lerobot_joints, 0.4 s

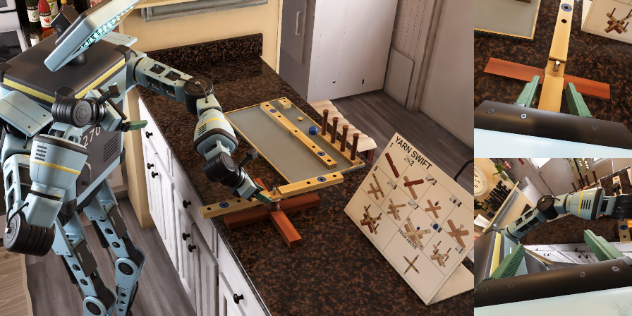R joints 73 50 -16 138 -69 71 34, 281 -115 410, 18 90 -40, 86 -35 -39, 110. L joints 96 -5 -104 55 -128 92 109, 617 58 88, 48 51 -71, 71 -71 -2, 50. Torso joints 510. Base. Camera 1058 -1260 1209, -30 76 -58, 93 38 1
{"right_j1.pos": 73.3, "right_j2.pos": 50.1, "right_j3.pos": -16.5, "right_j4.pos": 137.8, "right_j5.pos": -68.9, "right_j6.pos": 71.1, "right_j7.pos": 33.9, "right_grip.pos": 100, "left_j1.pos": 95.7, "left_j2.pos": -4.5, "left_j3.pos": -103.6, "left_j4.pos": 55.5, "left_j5.pos": -127.9, "left_j6.pos": 91.7, "left_j7.pos": 109.1, "left_grip.pos": 45, "t1.pos": 509.7, "forward.pos": 0.0, "left.pos": 0.0, "turn_left.pos": 0.0}

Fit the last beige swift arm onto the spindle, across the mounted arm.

{"right_j1.pos": 73.4, "right_j2.pos": 50.0, "right_j3.pos": -16.6, "right_j4.pos": 137.8, "right_j5.pos": -69.0, "right_j6.pos": 71.1, "right_j7.pos": 34.0, "right_grip.pos": 100, "left_j1.pos": 99.9, "left_j2.pos": -1.9, "left_j3.pos": -101.6, "left_j4.pos": 61.8, "left_j5.pos": -126.1, "left_j6.pos": 95.5, "left_j7.pos": 108.6, "left_grip.pos": 40, "t1.pos": 509.8, "forward.pos": 0.0, "left.pos": 0.0, "turn_left.pos": 0.0}
